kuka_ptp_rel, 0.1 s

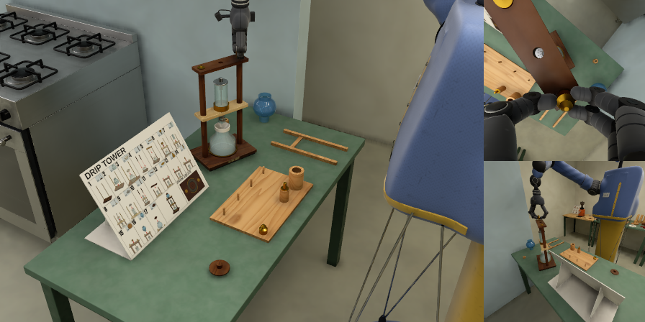R joints 125 38 -134 98 -67 21 -155, 815 -340 399, 3 -4 -100, 49 -87 4, 16, tips 0 -21 158, 15 18 160, -15 16 159. Torso joints 747. Base. Camera 11 1191 1136, 38 -73 -57, -89 -46 0

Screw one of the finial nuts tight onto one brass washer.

PTP_REL {A1 -0.17, A2 0.02, A3 0.01, A4 0.08, A5 0.11, A6 -0.17, A7 0.10}
GRIP(0.9)
SET_index({index_x 0.0, index_y -0.9, index_z -0.5})
